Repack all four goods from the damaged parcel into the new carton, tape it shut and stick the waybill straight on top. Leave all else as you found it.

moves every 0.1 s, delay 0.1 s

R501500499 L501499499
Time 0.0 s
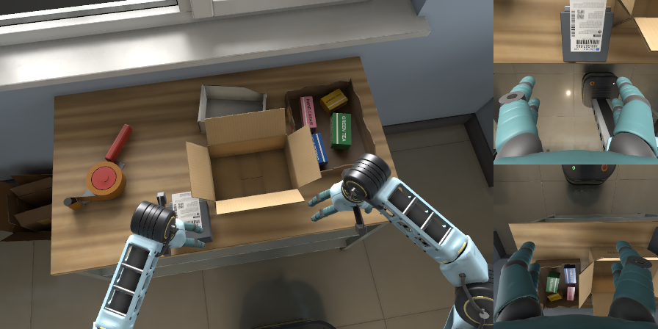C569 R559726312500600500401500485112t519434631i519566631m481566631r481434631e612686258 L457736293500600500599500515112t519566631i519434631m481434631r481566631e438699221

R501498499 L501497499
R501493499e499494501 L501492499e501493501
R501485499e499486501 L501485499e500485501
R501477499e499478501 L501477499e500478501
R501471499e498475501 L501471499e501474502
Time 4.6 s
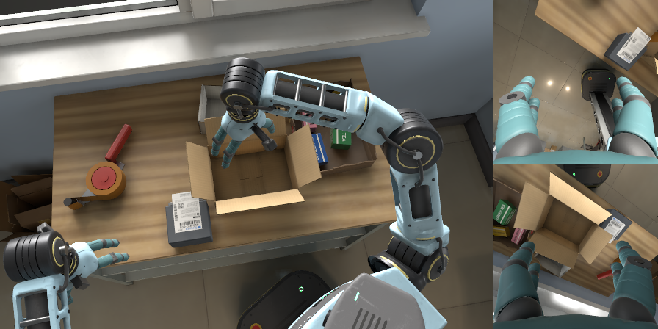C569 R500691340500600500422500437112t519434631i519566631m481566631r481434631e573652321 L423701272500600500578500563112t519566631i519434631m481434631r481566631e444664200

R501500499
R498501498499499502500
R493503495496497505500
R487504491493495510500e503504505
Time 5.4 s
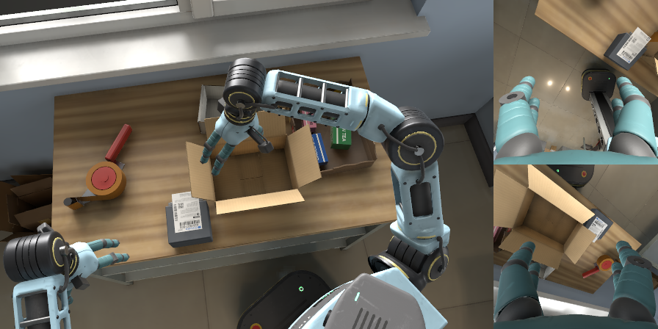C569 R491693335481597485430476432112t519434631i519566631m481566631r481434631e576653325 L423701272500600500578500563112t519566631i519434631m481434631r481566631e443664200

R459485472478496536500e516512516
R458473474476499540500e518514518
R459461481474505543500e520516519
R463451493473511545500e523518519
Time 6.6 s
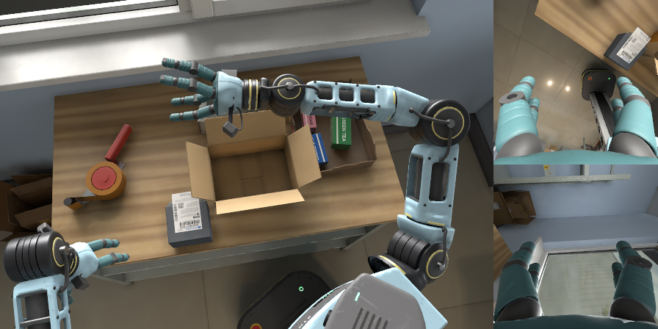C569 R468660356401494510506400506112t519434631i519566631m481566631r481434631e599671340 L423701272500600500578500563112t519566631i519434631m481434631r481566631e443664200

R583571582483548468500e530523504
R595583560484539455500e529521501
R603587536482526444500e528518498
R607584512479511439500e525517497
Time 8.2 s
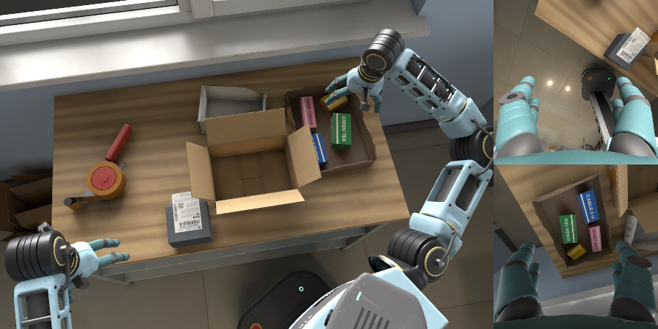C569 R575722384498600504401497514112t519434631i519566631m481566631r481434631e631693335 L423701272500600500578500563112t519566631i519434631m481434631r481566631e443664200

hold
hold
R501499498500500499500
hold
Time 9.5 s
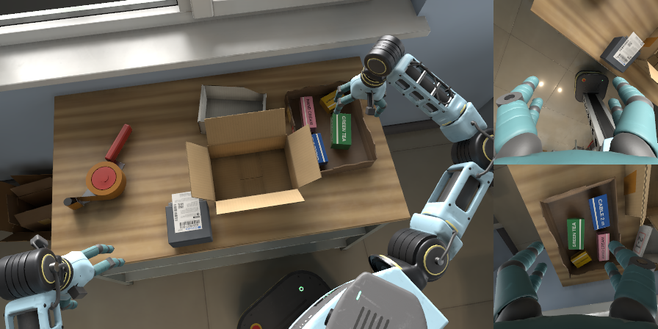C569 R578736384500600500400500508086t519450631i519552632m481552632r481448632e634698333 L421706267509599512570485570101t519559631i519441631m481441631r481559631e440674188

R500562499t500505500i500490500m500490500r500510500 L484528464521481484500t500496500i500504500m500504500r500496500e499562447
R500552499t500501500i500499500m500499500r500501500 L486527465520482485500t500496500i500504500m500504500r500496500
R501538499 L488524469518483486500t500496500i500504500m500504500r500496500
R501521499t500512499i500483499m500483499r500517499 L491519476514487489500t500496500i500504500m500504500r500496500
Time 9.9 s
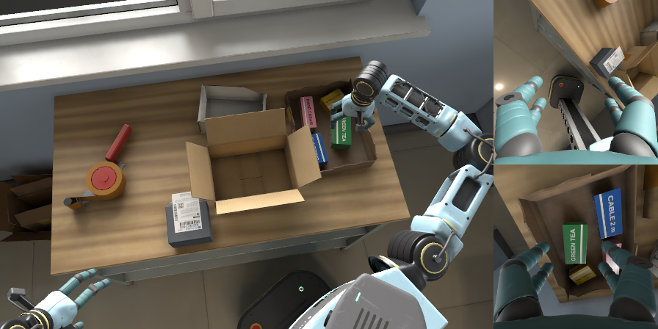C569 R578757384500600500400500508073t519456631i519544632m481544632r481456632e635701332 L415715256521589540547455576091t519553631i519446631m481446631r481554631e441695171

Rt500501500i500499500m500499500r500501500 L494513483510491492500t500496500i500504500m500504500r500496500
Rt500507499i500490499m500490499r500510499 L497507491t500496500i500504500m500504500r500496500
Rt500495500i500506500m500506500r500494500 L499502496502498498500t500496500i500504500m500504500r500496500
Lt500495500i500504500m500504500r500496500
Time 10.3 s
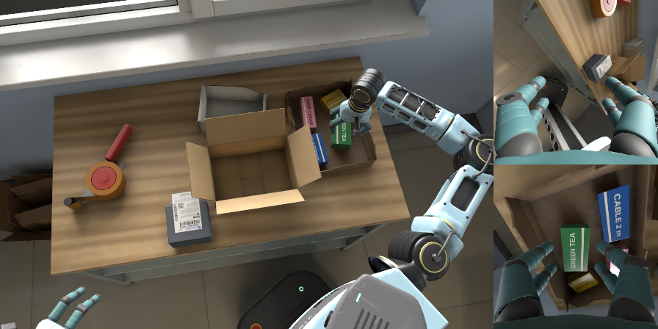C569 R578760383500600500400500509062t519460631i519538632m481538632r481462632e636701332 L413719251524582552535443574083t519549631i519449631m481449631r481550631e444702166

Ri500506500m500506500r500494500 Lt500495500i500504500m500504500r500496500
Lt500495500i500504500m500504500r500496500
Lt500495500i500504500m500504500r500496500
Lt500495500i500504500m500504500r500496500
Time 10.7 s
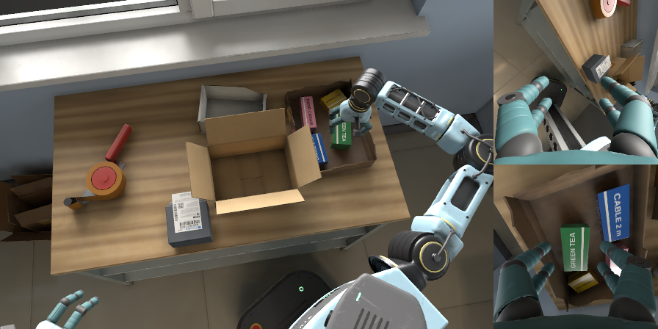C569 R578760383500600500400500508070t519457631i519543631m481543631r481457631e636701332 L413719251524582552534442574071t519542631i519455631m481455631r481545631e444702166

R501499499 L501499499t500495500i500505500m500505500r500495500
Lt500495500r500495500
Lt500495500i500505500m500505500r500495500
R501499499 Lt500495500i500505500m500505500r500495500
Lt500495500i500505500m500505500r500495500
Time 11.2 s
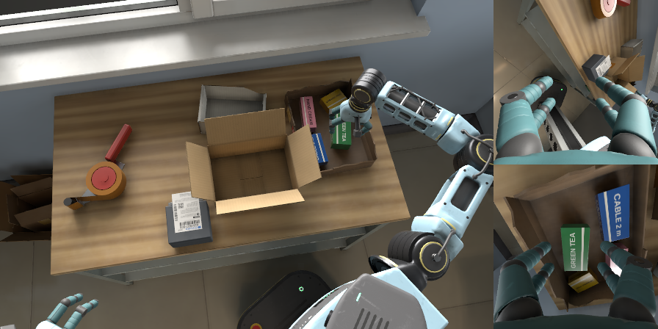C569 R578760383500600500400500508070t519457631i519543631m481543631r481457631e636701332 L413719250524582552534442574057t519534631i519461631m481461631r481539631e444702166

Lt500495500i500505500m500505500r500495500
Lt500495500i500505500m500505500r500495500
Lt500495500i500505500m500505500r500495500
Lt500495500i500505500m500505500r500495500
Lt500495500i500505500m500505500r500495500
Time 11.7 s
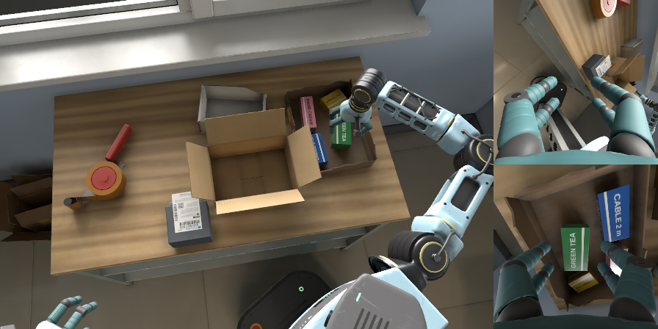C569 R578760383500600500400500508070t519457631i519543631m481543631r481457631e636701332 L413719251524582552534442574044t519527631i519467631m481467631r481532631e444702166

Lt500495500i500505500m500505500r500495500
Lt500495500i500505500m500505500r500495500
Lt500494500i500506500m500506500r500494500
R501502504500499500500 Lt500494500i500506500m500506500r500494500
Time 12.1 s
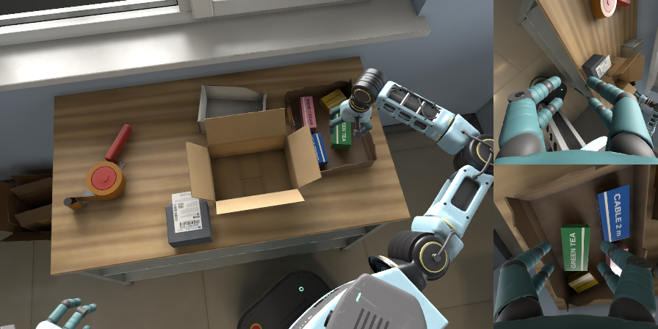C569 R578760383500600500400500509070t519457631i519543631m481543631r481457631e636701332 L413719251524582552534442574034t519522631i519472631m481472631r481528631e444702166

R501507514 Lt500494500i500506500m500506500r500494500
R501514517500499499500 Lt500494500i500506500m500506500r500494500
R501520513 Lt500494500i500506500m500506500r500494500
R501524506 Lt500494500i500506500m500506500r500494500
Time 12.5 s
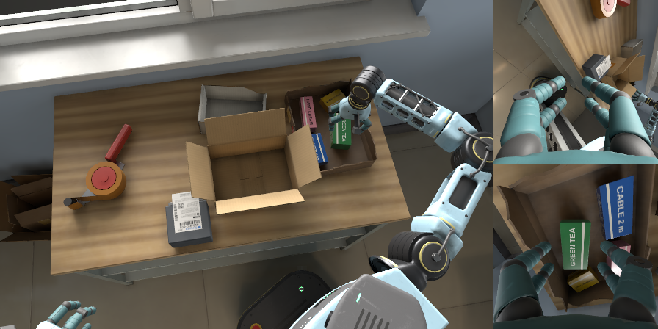C569 R579762387500600500400500508070t519457631i519543631m481543631r481457631e633701334 L413719250524582552534442574020t519515631i519478631m481478631r481521631e444702166

R501526501 Lt500494500i500506500m500506500r500494500
R501525500t500512500i500489500m500489500r500511500 Lt500494500i500506500m500506500r500494500
R501524499 Lt500495500i500506500m500506500r500494500
R501518499t500503500i500498500m500498500r500502500 Li500506500m500506500r500494500
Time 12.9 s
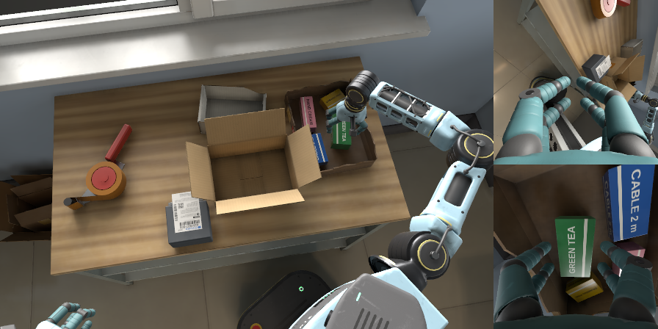C569 R579771389501600500400501507066t519459631i519541631m481541631r481459631e631702335 L413719250524582552534442574006t519507631i519485631m481485631r481514631e444702165

R501511499t500503499i500494499m500494499r500506499 Li500506500m500506500r500494500
Rt500506499i500490499m500490499r500510499 Li500506500m500506500r500494500
Rt500508499i500488498m500488498r500512498 Li500506500m500506500r500495500
Rt500509499i500486498m500487498r500513498 Lt500492496i500511495m500510495r500490495
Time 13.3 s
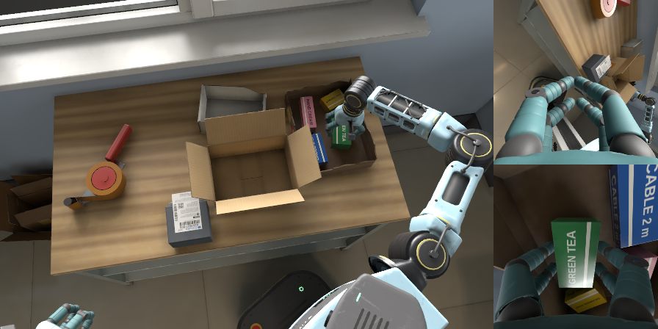C569 R579776389501600500400501507054t519465631i519536631m481535631r481465631e631703336 L413719250524582552534442574000t519505632i519491632m481492631r481508631e444702166

Rt500510499i500485498m500486498r500514498 Lt500496498i500505497m500504497r500496497
Ri500484497m500485497r500515497 Lm500503498r500496498
Lt500496498i500506497m500505498r500495498
R500494500 Lm500505498
R500480500 Lt500497499i500506498r500495498
R500462500 Lr500496498
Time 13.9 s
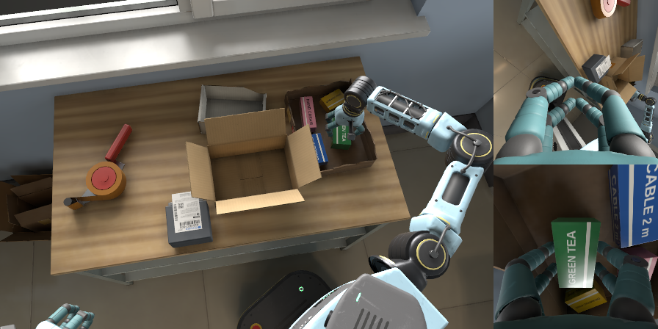C569 R579775389501600500400501507052t519466631i519535631m481534631r481466631e631702335 L413719251524582552534443574000t519504631i519492631m481493631r481506631e444702166

R500443499 Li500505498m500504498
R497431497 Lt500497498
R493425495499499500500
R485426492 L501500499t500498498
